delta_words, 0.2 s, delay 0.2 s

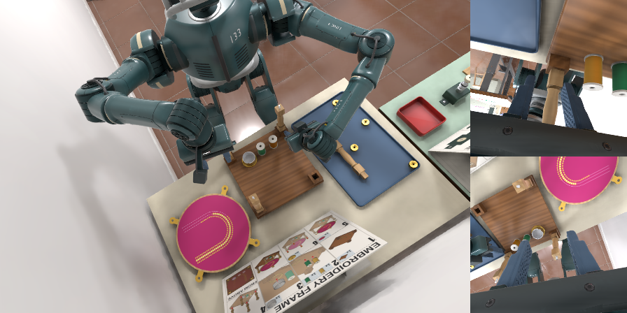R -167 635 260, 0 100 0, -96 0 -27, 48. L 33 888 456, -33 72 61, -88 1 -48, 36. Base. Camera 982, -17 91 38, 98 18 0

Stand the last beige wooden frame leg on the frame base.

R up 1 away 1 tipaway 0 L right 81 down 7 near 9 tipnear 35 ccw 2 tipright 20 open 6 B500500500
